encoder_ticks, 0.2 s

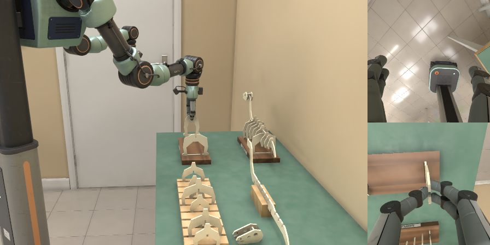R joints 29 -2 67 2 -92 -45, 586 -213 136, 6 5 -100, 70 71 8, 0, tips 0 -7 145, 12 8 146, -12 8 146. L joints 47 2 56 1 -102 89, 642 253 242, 0 0 -100, 0 -100 0, 126, tips 0 75 145, 12 -74 147, -12 -74 147. Torso joints 887. Base. Camera -532 -1129 568, 72 62 -30, 65 -76 1
2378,2031,2805,2067,1002,1542,0,0,-7,145,12,8,146,-12,8,146,2581,2067,2681,2061,882,3062,126,0,75,145,12,-74,147,-12,-74,147,887,0,0,2048

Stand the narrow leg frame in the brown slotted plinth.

2377,2031,2805,2067,1002,1546,0,0,13,134,12,-9,138,-12,-7,139,2581,2067,2681,2061,882,3062,126,0,75,145,12,-74,147,-12,-74,147,887,0,0,2048
